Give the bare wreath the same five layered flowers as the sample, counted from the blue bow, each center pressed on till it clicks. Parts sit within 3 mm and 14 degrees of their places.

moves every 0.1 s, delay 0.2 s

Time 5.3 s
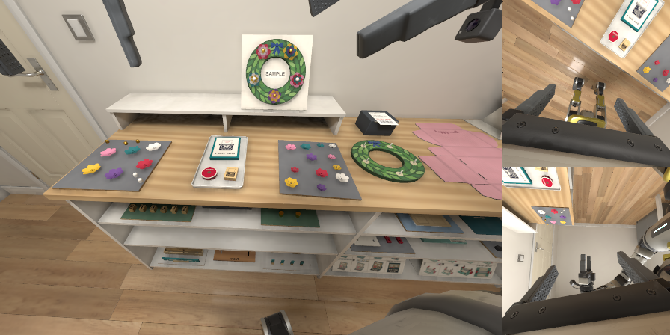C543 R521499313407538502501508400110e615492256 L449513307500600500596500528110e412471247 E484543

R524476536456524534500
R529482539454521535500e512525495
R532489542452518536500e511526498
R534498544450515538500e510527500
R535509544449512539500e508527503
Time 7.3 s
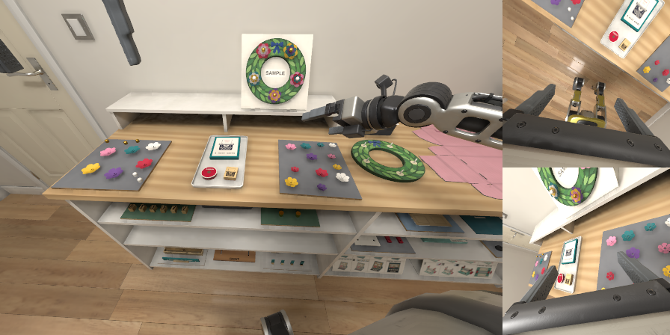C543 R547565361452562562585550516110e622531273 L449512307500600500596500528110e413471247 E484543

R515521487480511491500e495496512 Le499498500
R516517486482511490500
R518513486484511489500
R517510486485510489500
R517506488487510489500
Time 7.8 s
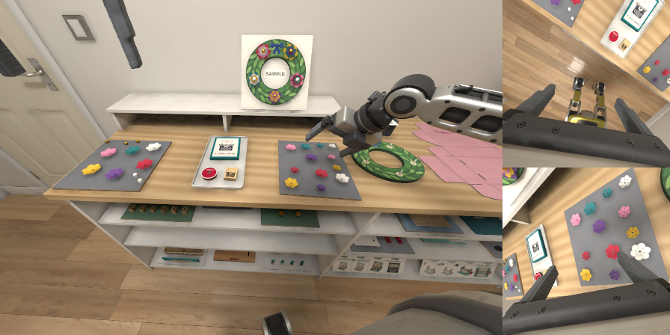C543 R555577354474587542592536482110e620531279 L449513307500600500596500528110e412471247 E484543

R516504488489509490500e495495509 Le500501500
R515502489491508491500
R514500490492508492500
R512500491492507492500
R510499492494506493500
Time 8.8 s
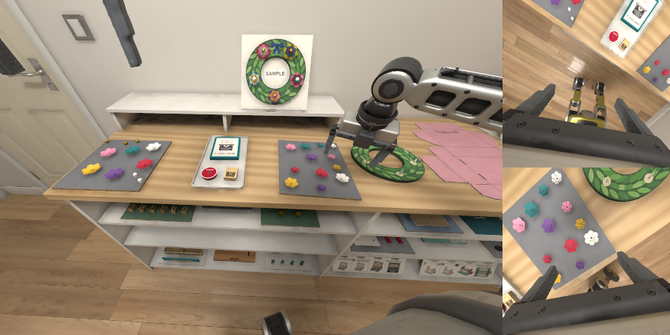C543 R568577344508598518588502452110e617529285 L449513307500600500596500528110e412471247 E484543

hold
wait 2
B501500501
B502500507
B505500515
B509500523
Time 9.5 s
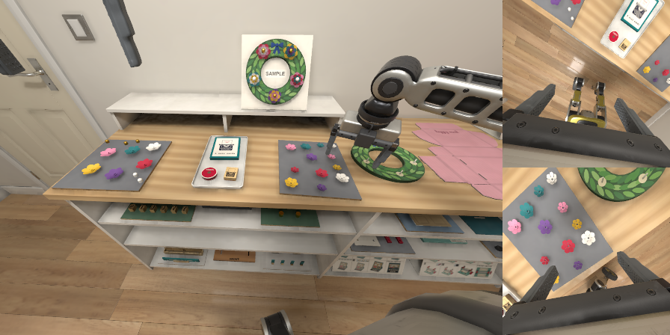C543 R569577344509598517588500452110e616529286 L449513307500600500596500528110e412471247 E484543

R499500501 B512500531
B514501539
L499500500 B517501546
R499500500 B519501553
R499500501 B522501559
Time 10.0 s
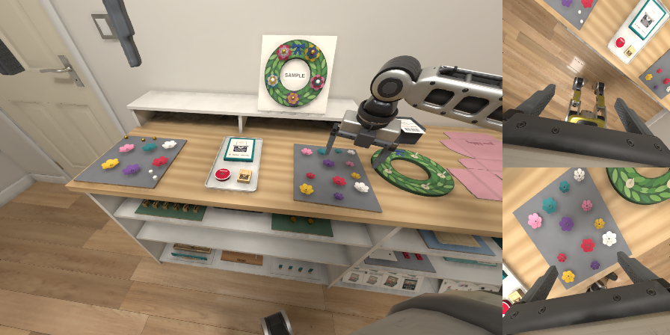C543 R568578344509598517588500452110e616528286 L449513307500600500596500528110e412471247 E484543

B524501565
L499500499 B526502570
R499500500 B527502574
B528502577
B529502580
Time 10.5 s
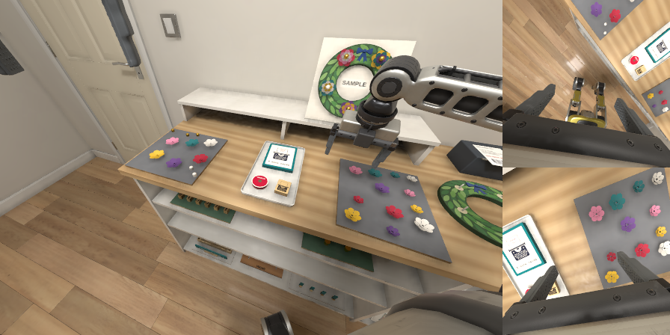C543 R568577344509598517588500452110e614528291 L449513307500600500596500528110e411471245 E484543

B530502582
B530502583
B530503583
B530503583
B530502582
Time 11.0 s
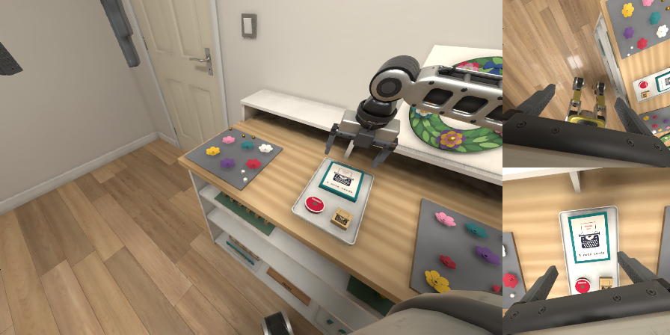C543 R568577344509598517588500452110e616528286 L449513307500600500596500528110e412471246 E484543

B529502579
B528502576
B526502572
B524501567
B522501562
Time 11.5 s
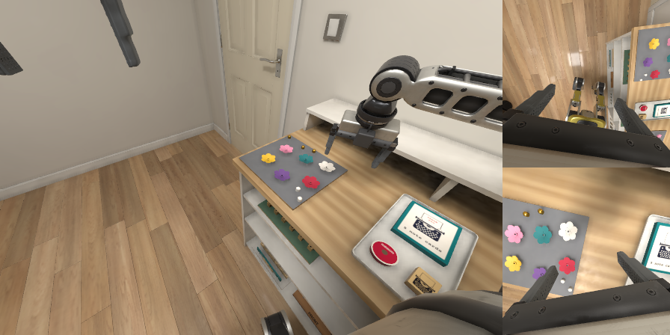C543 R568577344509598517588500452110e614528290 L449513307500600500596500528110e411471245 E484543

B521501556
L500500500 B519501550
B516501543
R501500500 L501500500 B512500535
B510500527
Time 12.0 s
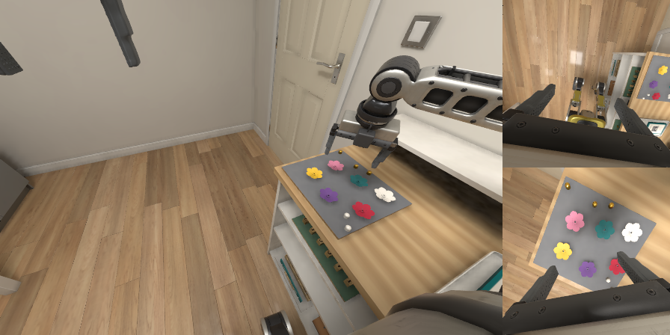C543 R568577344509598517588500452110e615528288 L449513307500600500596500528110e411471246 E484543

R501500499 B507500519
R501500499 B504500511
L501500500
hold
hold
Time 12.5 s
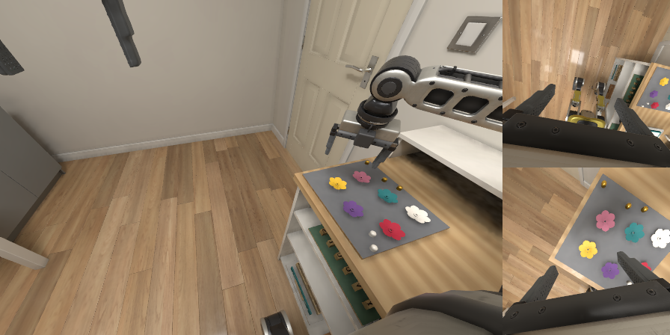C543 R569577344509598517588500452110e617528286 L449513307500600500596500528110e412471247 E484543

hold
E499500
E486497
E458492
E424485
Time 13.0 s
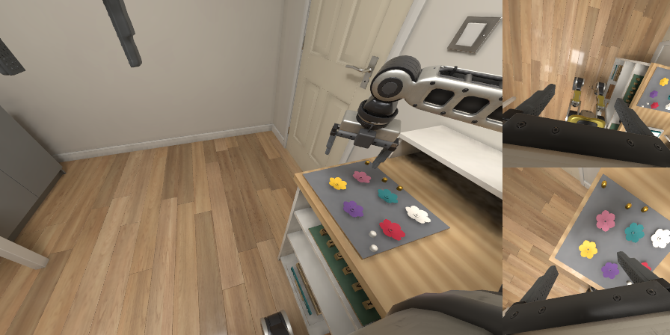C543 R568577344509598517588500452110e616529286 L449513307500600500596500528110e412471247 E484543

E396479
E383477
E389478
E413483
E448490
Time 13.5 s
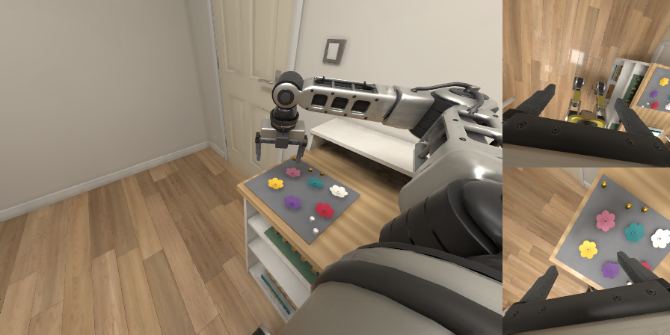C537 R504579362499598519600500501110e574531335 L418515272500600500570500571110e416473201 E454537

hold
hold
hold
hold
hold
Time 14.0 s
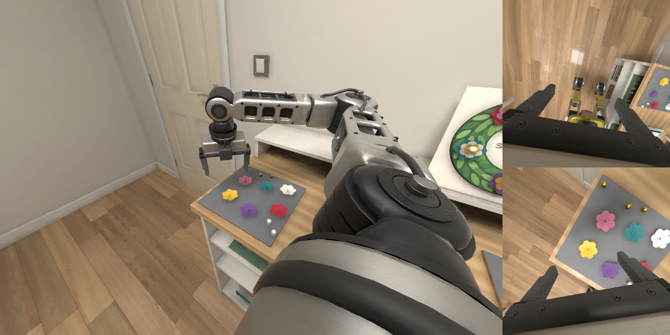C535 R480580361496598519598500519110e554531347 L412516256500600500556500583110e422474186 E444535

hold
R500505501499503500460
R500511501499507500460
R501517502498512500471
R501521503497515500500
R500524503497516500500
R500524503497516500500
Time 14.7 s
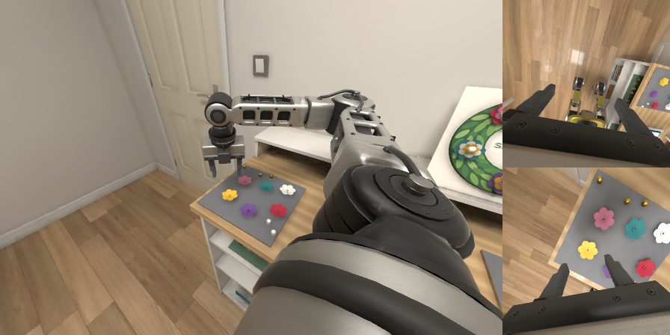C535 R480586361498599516600501506066e553532347 L412516256500600500556500583110e422474186 E444535

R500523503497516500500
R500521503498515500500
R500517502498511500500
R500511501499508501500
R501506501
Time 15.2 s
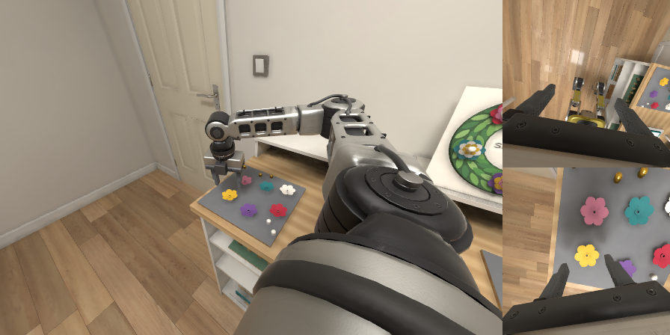C535 R480598363503599511597500477066e550534348 L412516256500600500556500583110e422474186 E444535

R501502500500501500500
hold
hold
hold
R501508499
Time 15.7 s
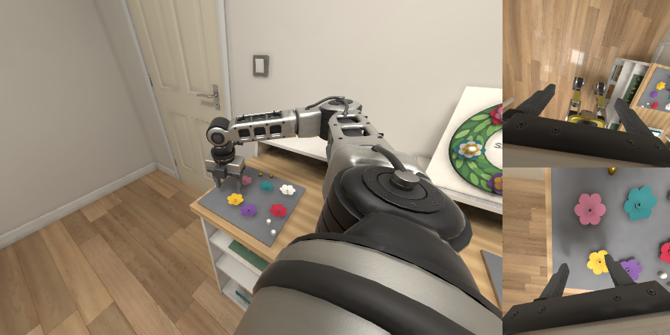C535 R480600363503599510596500472066e550535348 L412516256500600500556500583110e422474186 E444535

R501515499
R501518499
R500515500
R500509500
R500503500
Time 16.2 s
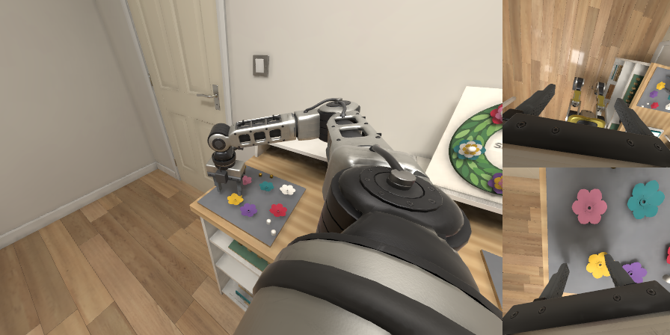C535 R481606363503599510596500472066e549536348 L412516256500600500556500583110e422474186 E444535

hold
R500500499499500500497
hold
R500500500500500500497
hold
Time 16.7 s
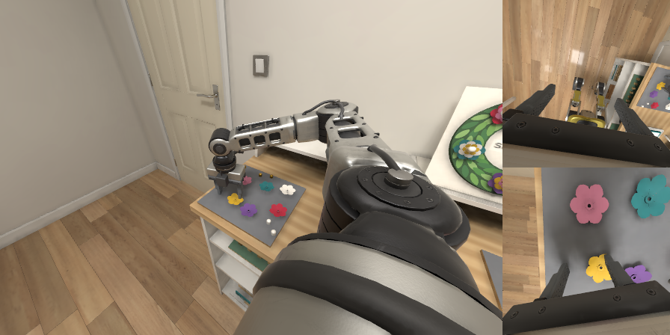C535 R481608363503600509596500472063e549536348 L412516256500600500556500583110e422474186 E444535

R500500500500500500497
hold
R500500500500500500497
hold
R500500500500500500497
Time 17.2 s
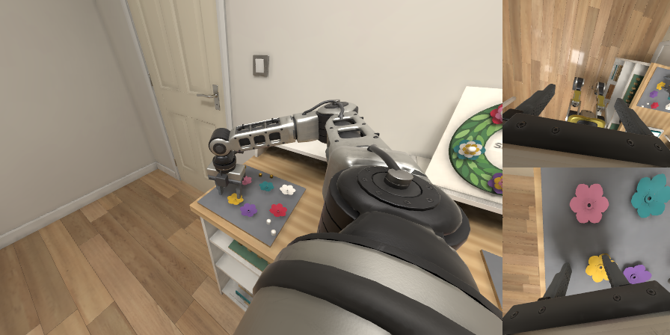C535 R481608363503600510596500472054e549536348 L412516256500600500556500583110e422474186 E444535

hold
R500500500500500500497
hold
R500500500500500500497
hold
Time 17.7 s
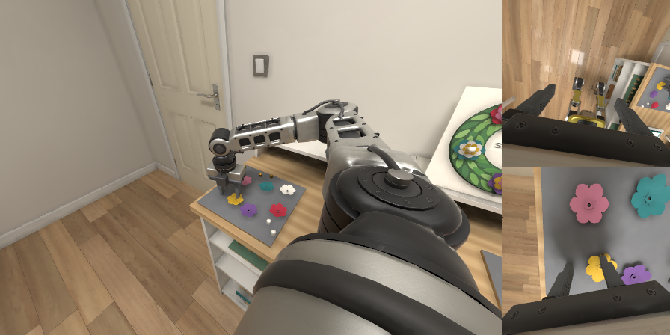C535 R481608363503599510596500472048e549536348 L412516256500600500556500583110e422474186 E444535

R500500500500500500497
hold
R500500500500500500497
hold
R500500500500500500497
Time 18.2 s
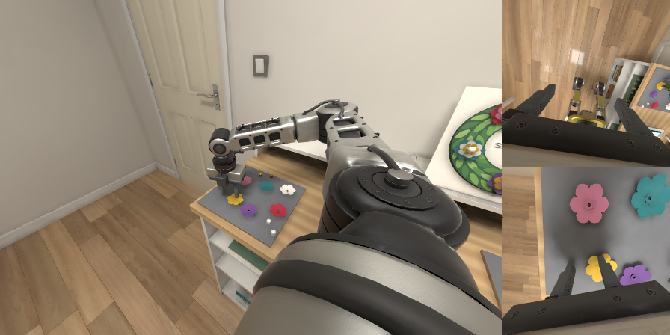C535 R481608363503599510596500472039e549536348 L412516256500600500556500583110e422474186 E444535

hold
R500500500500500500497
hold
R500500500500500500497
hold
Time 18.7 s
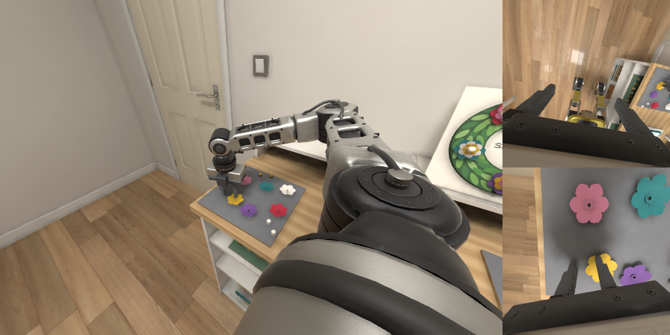C535 R481608363503599510596500472033e549536348 L412516256500600500556500583110e422474186 E444535

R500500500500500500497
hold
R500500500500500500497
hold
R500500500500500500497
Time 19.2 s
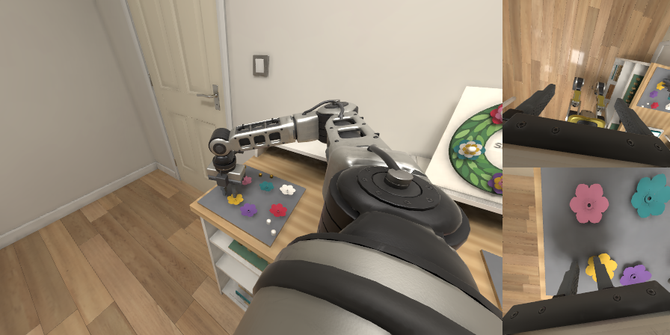C535 R481608363503599510596500472024e549536348 L412516256500600500556500583110e422474186 E444535

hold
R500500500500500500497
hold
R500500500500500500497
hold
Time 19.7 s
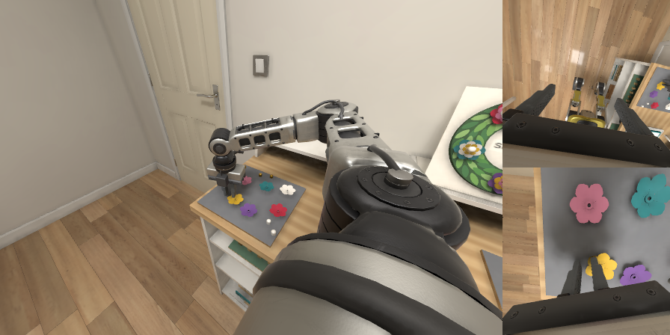C535 R481608363503599510596500472018e549536348 L412516256500600500556500583110e422474186 E444535

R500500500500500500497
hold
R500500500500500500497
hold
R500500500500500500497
